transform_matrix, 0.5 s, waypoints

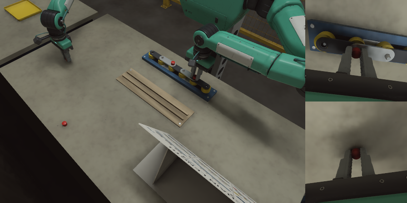R 668 -405 16, 0 0 -100, 0 -100 0, 17. L 368 148 65, 0 -1 -100, 0 -100 1, 17. Base. Camera 987 446 742, -45 -40 -80, -68 73 2
right matrix: 1.000 0.001 0.003 0.668 0.001 -1.000 -0.002 -0.405 0.003 0.002 -1.000 0.016; gripper: 0.017
left matrix: 1.000 0.001 -0.004 0.368 0.001 -1.000 -0.007 0.148 -0.004 0.007 -1.000 0.065; gripper: 0.017
base: 0.000 0.000 0.000

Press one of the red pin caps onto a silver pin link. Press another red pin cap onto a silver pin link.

right matrix: 1.000 0.001 0.004 0.669 0.001 -1.000 -0.003 -0.406 0.004 0.003 -1.000 0.057; gripper: 0.008
left matrix: 1.000 0.001 -0.007 0.368 0.001 -1.000 -0.008 0.148 -0.007 0.008 -1.000 0.064; gripper: 0.031
